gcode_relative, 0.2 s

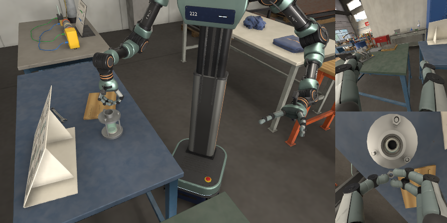R 445 -375 137, -2 2 -100, 31 -95 -3, 4, tips 0 -13 129, 12 12 131, -12 5 130. L 468 381 247, 91 -40 -7, -41 -87 -28, 126, tips 0 75 145, 12 -74 147, -12 -74 147. Base. Camera 1235 228 808, -75 -29 -60, -36 93 0

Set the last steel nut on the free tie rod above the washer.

T1 G91 G1 X11.2 Y19.2 Z5.3 A-0.6 B0.1 C-22.5 S0.0
